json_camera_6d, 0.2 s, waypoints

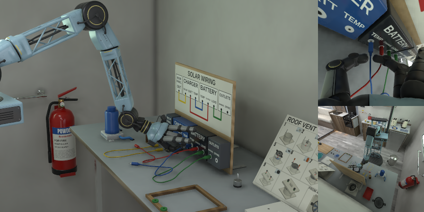R 107 185 2165, 87 49 7, 32 -45 -83, 10, tips 0 -19 158, 30 125 157, 0 14 160, -30 125 157. Camera 780, 0 -97 -25
{"arm": {"position": [0.107, 0.185, 2.165], "rotation": [0.377, -0.746, 0.548, 0.321, -0.450, -0.833], "gripper": 0.010, "thumb": [0.000, -0.019, 0.158], "index": [0.030, 0.125, 0.157], "middle": [0.000, 0.014, 0.160], "ring": [-0.030, 0.125, 0.157]}}

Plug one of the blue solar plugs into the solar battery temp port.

{"arm": {"position": [0.109, 0.184, 2.166], "rotation": [0.377, -0.746, 0.548, 0.321, -0.450, -0.833], "gripper": 0.003, "thumb": [0.000, -0.015, 0.158], "index": [0.030, 0.125, 0.157], "middle": [0.000, 0.010, 0.160], "ring": [-0.030, 0.125, 0.157]}}
